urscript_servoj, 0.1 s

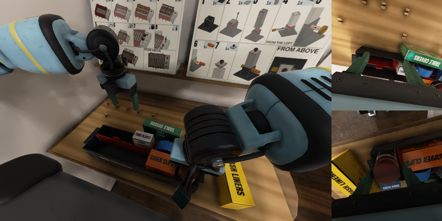R joints 141 13 -103 126 -82 73 -70, 335 -8 126, 12 1 -99, -1 100 0, 66. L joints 145 55 -106 112 -73 91 55, 461 272 196, 0 0 -100, 0 -100 0, 82. Torso joints 391. Base. Camera 198 25 478, 68 22 -70, 30 -95 0
servoj([2.4626, 0.2225, -1.7988, 2.1977, -1.4384, 1.2749, -1.2247]) # right
rq_move(101) # right
servoj([2.5346, 0.9573, -1.8455, 1.9586, -1.2822, 1.5799, 0.9642]) # left
rq_move(65) # left
set_torso([0.391])
set_base([0.000, 0.000, 0.0000])

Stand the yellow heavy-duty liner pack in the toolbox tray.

servoj([2.4858, 0.2363, -1.7647, 2.2000, -1.3960, 1.2968, -1.2380]) # right
servoj([2.5373, 0.9203, -1.8319, 1.9616, -1.2658, 1.5791, 1.0126]) # left
rq_move(79) # left
